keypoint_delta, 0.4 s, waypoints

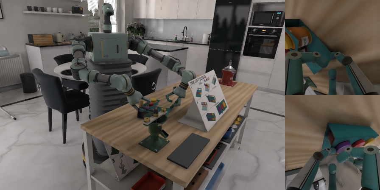R 21 497 1059, 52 81 27, 49 -55 68, 10, tips 0 1 146, 16 10 108, -17 10 108. L 217 543 1214, -45 88 -13, 63 42 66, 10, tips 0 2 147, 16 -10 108, -16 -10 109. Base. Camera 566, 1 36 93, 100 -3 0

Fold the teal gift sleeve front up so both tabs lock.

R501511501492509491506494510t500476510i500500500m500500500 L497496497503503502495497495t500488493i499501500m501500500 B500500500
